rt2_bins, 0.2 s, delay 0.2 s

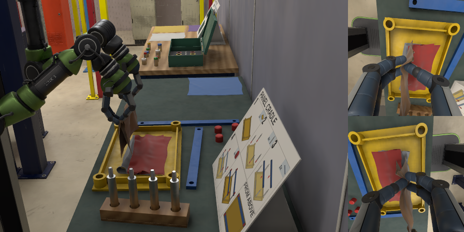R 421 -100 183, 0 0 -100, -100 -1 0, 0, tips 0 -6 142, 12 7 144, -12 7 144. L 418 96 180, 0 1 -100, 100 0 0, 0, tips 0 5 141, 12 -8 145, -12 -7 145. Base. Camera 661 -1189 668, -6 91 -40, 100 5 -4

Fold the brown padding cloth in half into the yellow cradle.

0 127 124 116 128 130 128 255 128 128 128 128 128 128 128 128 128 127 124 117 128 130 129 255 128 128 128 128 128 128 128 128 128 128 128 128
